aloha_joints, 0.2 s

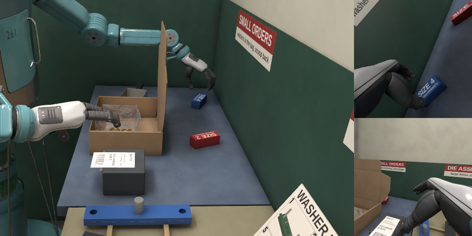R joints -14 17 35 126 84 -65 -10, 383 -295 212, 32 68 -66, 91 -2 42, 96, tips 15 -12 123, 21 106 124, 4 106 125. L joints 48 25 -15 50 45 -45 -37, 674 368 78, 22 11 -97, -91 38 -16, 59, tips 16 -9 124, 21 -84 125, 4 -84 125. Torso joints 328. Base. Camera 540 -966 561, 3 90 -42, 100 -1 7
[0.846, 0.438, -0.269, 0.879, 0.785, -0.793, -0.647, 0.62, 0.016, -0.009, 0.124, 0.021, -0.084, 0.125, 0.004, -0.084, 0.125, -0.237, 0.304, 0.614, 2.200, 1.470, -1.131, -0.180, 1.00, 0.015, -0.012, 0.123, 0.021, 0.106, 0.124, 0.004, 0.106, 0.125, 0.328, 0.000, 0.000, 0.000]

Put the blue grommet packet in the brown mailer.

[0.867, 0.415, -0.270, 0.784, 0.824, -0.742, -0.726, 0.61, 0.015, -0.010, 0.124, 0.021, -0.083, 0.125, 0.004, -0.084, 0.125, -0.237, 0.304, 0.614, 2.200, 1.470, -1.131, -0.180, 1.00, 0.015, -0.012, 0.123, 0.021, 0.106, 0.124, 0.004, 0.106, 0.125, 0.328, 0.000, 0.000, 0.000]
